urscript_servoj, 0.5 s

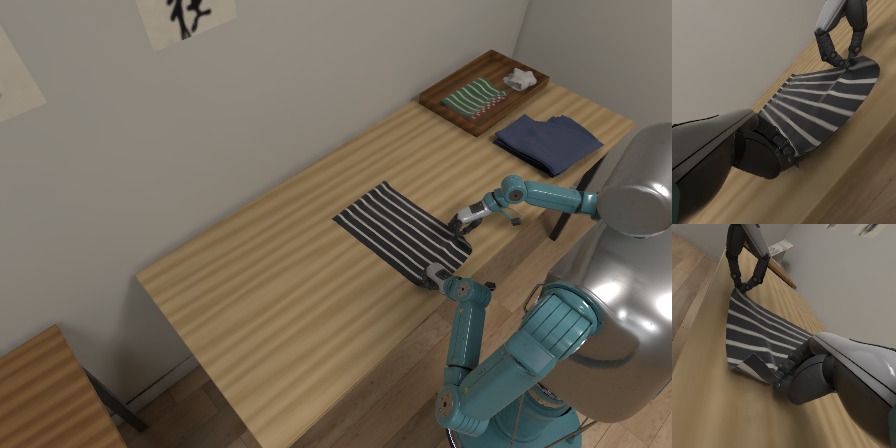R joints 28 32 -39 103 51 -54 -19, 470 -99 27, 9 13 -99, 56 81 16, 0, tips 14 44 122, 21 55 125, 4 55 124. L joints 11 32 -47 128 -11 -71 49, 399 119 33, 20 -3 -98, -96 16 -21, 0, tips 15 -45 122, 22 -57 125, 5 -52 123. Torso joints 306. Base. Camera 28 792 1223, 48 -40 -78, -66 -75 -2
servoj([0.4911, 0.5504, -0.6747, 1.7928, 0.8952, -0.9505, -0.3248]) # right
rq_move(255) # right
set_thumb([0.014, 0.044, 0.122]) # right
set_index([0.021, 0.055, 0.125]) # right
set_middle([0.004, 0.055, 0.124]) # right
servoj([0.1844, 0.5574, -0.8161, 2.2289, -0.2003, -1.2313, 0.8581]) # left
rq_move(255) # left
set_thumb([0.015, -0.045, 0.122]) # left
set_index([0.022, -0.057, 0.125]) # left
set_middle([0.005, -0.052, 0.123]) # left
set_torso([0.306])
set_base([0.000, 0.000, 0.0000])

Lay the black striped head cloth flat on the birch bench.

servoj([0.5018, 0.5545, -0.6827, 1.7887, 0.8862, -0.9816, -0.3136]) # right
rq_move(239) # right
set_thumb([0.015, 0.034, 0.124]) # right
set_index([0.021, 0.059, 0.125]) # right
set_middle([0.004, 0.060, 0.125]) # right
servoj([0.1812, 0.5709, -0.8085, 2.2313, -0.1574, -1.2493, 0.8489]) # left
rq_move(242) # left
set_thumb([0.015, -0.034, 0.124]) # left
set_index([0.021, -0.060, 0.125]) # left
set_middle([0.005, -0.060, 0.125]) # left
